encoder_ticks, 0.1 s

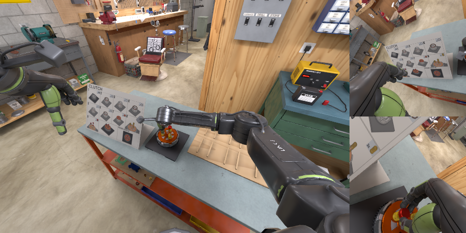R joints 72 21 -87 82 37 -71 76, 595 -60 114, 1 1 -100, 99 -10 1, 14, tips 13 33 124, 24 61 126, 6 62 125, -10 41 57, -22 41 52. L joints 103 53 -66 122 81 -101 65, 424 193 426, 0 0 -100, -100 0 0, 96, tips 15 12 123, 21 -106 124, 4 -106 125, -13 -107 122, -28 -104 102. Torso joints 462. Base. Camera 107 -19 657, 72 -16 -68, -22 -97 0
2865,2284,1056,2981,2473,1238,2912,14,13,33,124,24,61,126,6,62,125,-10,41,57,-22,41,52,3223,2650,1302,3437,2966,894,2791,96,15,12,123,21,-106,124,4,-106,125,-13,-107,122,-28,-104,102,462,0,0,2048

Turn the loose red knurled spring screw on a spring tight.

2856,2178,1087,2880,2443,1038,3139,0,18,52,118,22,50,122,6,53,121,-10,42,56,-21,41,52,3223,2651,1302,3436,2967,893,2790,96,15,12,123,21,-106,124,4,-106,125,-13,-107,122,-28,-104,102,461,0,0,2048
